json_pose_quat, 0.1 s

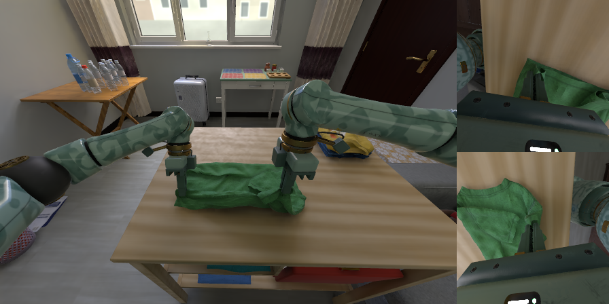R 487 -149 103, -13 0 -99, -99 -4 13, 4. L 529 141 31, -43 0 -90, 90 1 -43, 3. Base. Head 0 39. Camera 237 0 424, 78 0 -63, 0 -100 0
{"right": {"position": [0.487, -0.149, 0.103], "rotation": [0.045, 0.719, -0.692, -0.049], "gripper": 0.004}, "left": {"position": [0.529, 0.141, 0.031], "rotation": [0.154, -0.688, -0.693, 0.155], "gripper": 0.003}, "base": [0.000, 0.000, 0.000], "head": [-0.001, 0.680]}

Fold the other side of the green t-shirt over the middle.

{"right": {"position": [0.509, -0.148, 0.098], "rotation": [0.062, 0.744, -0.661, -0.076]}, "left": {"rotation": [0.154, -0.688, -0.692, 0.155]}}
